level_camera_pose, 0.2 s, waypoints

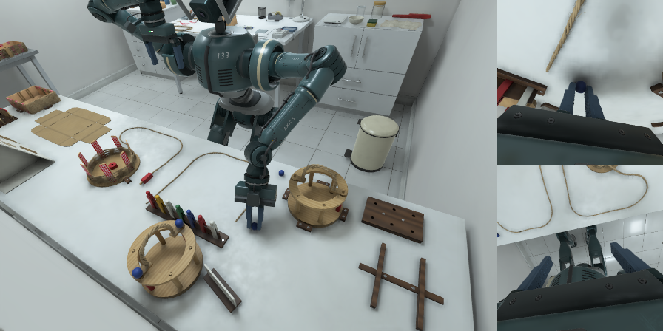R -306 303 854, 0 100 0, -88 0 47, 110. L -27 604 385, -10 88 -46, 98 1 -21, 18. Base. Camera 1407, -5 69 72, 100 7 0
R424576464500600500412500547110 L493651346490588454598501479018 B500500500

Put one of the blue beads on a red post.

L496641351500588453600501501000
